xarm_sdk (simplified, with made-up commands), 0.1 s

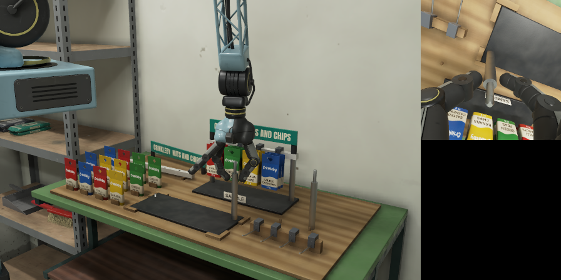R 644 1 167, 0 0 -100, -58 82 0, 24, tips 0 -25 176, 30 123 159, 0 23 178, -30 123 159. Camera -186 -925 614, 60 75 -26, 78 -62 0
arm.set_servo_cartesian([643.6, 1.2, 167.1, -180.0, 0.2, -144.6])
arm.set_gripper_position(137)
arm.move_thumb(0.0, -24.8, 175.8)
arm.move_index(30.3, 122.8, 158.7)
arm.move_middle(0.0, 23.0, 177.9)
arm.move_ring(-30.3, 122.8, 158.7)

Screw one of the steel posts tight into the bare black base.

arm.set_servo_cartesian([643.7, 1.2, 167.0, -180.0, 0.2, -118.6])
arm.set_gripper_position(130)
arm.move_thumb(0.0, -23.8, 175.8)
arm.move_index(30.3, 124.6, 157.0)
arm.move_middle(0.0, 22.6, 178.1)
arm.move_ring(-30.3, 124.6, 157.0)
